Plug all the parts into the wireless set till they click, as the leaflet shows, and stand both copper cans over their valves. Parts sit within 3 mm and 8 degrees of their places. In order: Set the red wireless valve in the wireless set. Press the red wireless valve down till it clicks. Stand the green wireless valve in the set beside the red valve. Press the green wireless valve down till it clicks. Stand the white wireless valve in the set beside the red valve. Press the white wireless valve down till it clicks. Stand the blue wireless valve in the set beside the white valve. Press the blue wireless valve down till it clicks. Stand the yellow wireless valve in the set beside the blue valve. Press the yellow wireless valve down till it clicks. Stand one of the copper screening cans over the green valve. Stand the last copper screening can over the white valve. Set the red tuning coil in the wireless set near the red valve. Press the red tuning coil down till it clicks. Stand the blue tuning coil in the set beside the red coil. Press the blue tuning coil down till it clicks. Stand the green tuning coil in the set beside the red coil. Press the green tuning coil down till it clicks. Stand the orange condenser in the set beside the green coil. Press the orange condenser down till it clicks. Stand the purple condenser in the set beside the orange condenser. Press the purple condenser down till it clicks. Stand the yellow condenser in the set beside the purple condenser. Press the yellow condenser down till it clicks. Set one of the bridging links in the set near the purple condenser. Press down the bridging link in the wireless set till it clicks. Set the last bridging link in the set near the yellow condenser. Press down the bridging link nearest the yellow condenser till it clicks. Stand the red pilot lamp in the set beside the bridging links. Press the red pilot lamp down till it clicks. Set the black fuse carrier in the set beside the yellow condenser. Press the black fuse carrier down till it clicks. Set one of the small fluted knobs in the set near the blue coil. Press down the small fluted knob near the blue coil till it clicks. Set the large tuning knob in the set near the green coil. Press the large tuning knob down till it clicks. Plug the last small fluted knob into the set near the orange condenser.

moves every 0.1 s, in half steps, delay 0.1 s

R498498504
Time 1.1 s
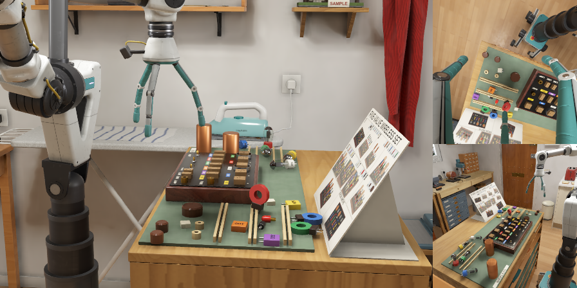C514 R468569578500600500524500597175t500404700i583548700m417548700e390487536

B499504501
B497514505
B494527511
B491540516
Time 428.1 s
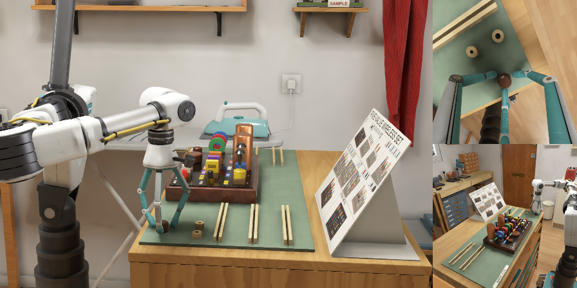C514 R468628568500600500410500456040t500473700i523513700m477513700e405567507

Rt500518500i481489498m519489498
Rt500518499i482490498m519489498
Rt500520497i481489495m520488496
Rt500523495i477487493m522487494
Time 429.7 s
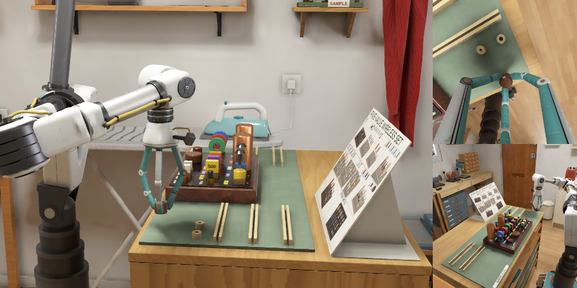C514 R469613568501600501412501452022t500485703i515511703m483510703e408564508

R506406560498482501500
R513428599497480500500
R517446633499476498500
R519462656500474500500e619428562
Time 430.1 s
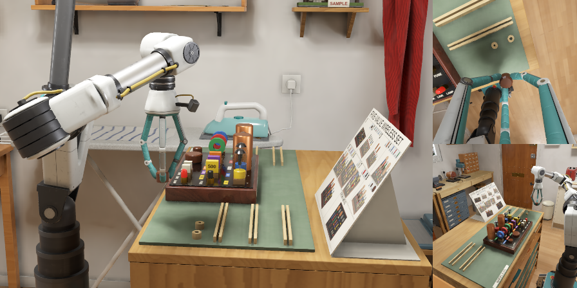C514 R470597575500600500417500444022t500485703i515511703m483510703e418555511

R520474668500472500500
R521484670502470499500
R521492672502470499500
R521496672502470499500e618450612
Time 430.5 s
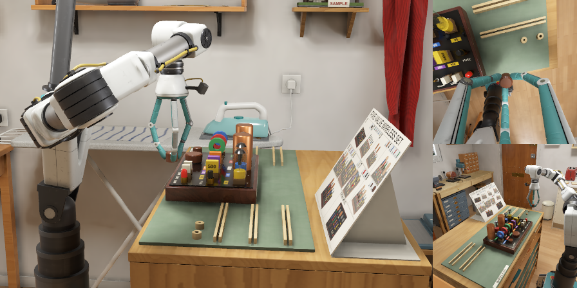C514 R474591601501600499427500432022t500485703i515511703m483510703e439542524

R521498672502470499500e611456620
R521500672502472499500e602462628
R520502671502472499500e593470633
R519506664502474499500e581476636
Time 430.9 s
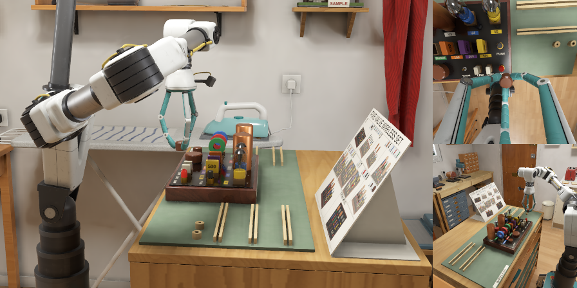C514 R478591628501600499440500420022t500485703i515511703m483510703e459534544

R518510655502476499500
R514516628502482499500
R510526599502486499500
R506550563502488499500
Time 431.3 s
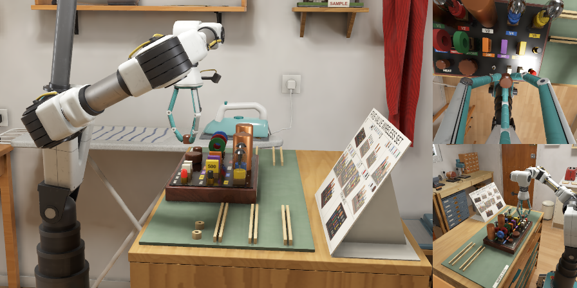C514 R481593653501600499451500413022t500485703i515511703m483510703e472530567

R501572532502490499500
R499578513502492499500
R498570504
R497546502
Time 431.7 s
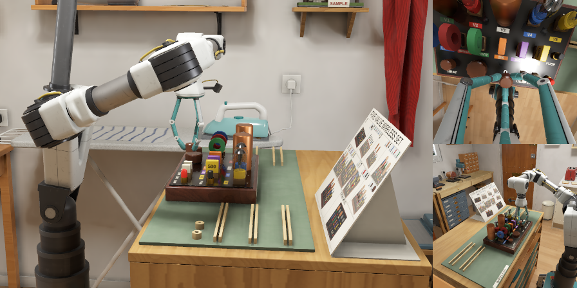C514 R482603661501600500456501410022t500485703i515511703m483510703e476534573

hold
hold
hold
hold
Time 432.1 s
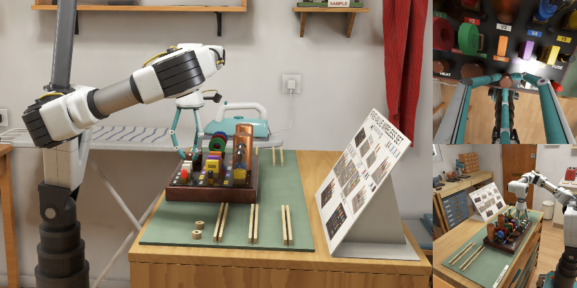C514 R482609661502600500457501410022t500485703i515511703m483510703e478537573

R498500501
R501502502501500504500
R503504500503500510500
R506506501
R503506500
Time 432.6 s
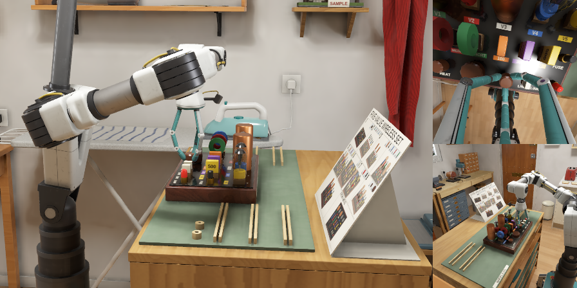C514 R482609661500600501457501410022t500485703i515511703m483510703e478539572

R500506503e501502494
R497506502
R497508502
R498508501
